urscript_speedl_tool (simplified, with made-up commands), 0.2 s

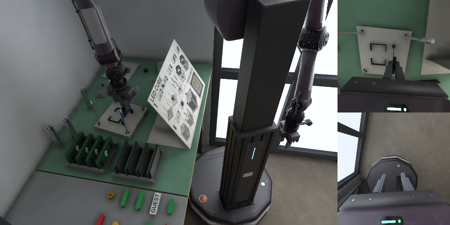R 511 1132 823, 0 100 0, 21 0 -98, 40. L -261 811 828, 0 100 0, 92 0 -39, 8. Base. Camera 1724, -6 72 69, 100 8 0

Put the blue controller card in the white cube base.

right: speedl(in_tool([0.000, 0.000, 0.000, 0.00, 0.00, 0.00]), a=5)
right: rq_move(162)
left: speedl(in_tool([-0.003, -0.002, 0.022, 0.00, 0.00, 0.00]), a=5)
left: rq_move(255)
set_base([0.000, 0.000, 0.00])
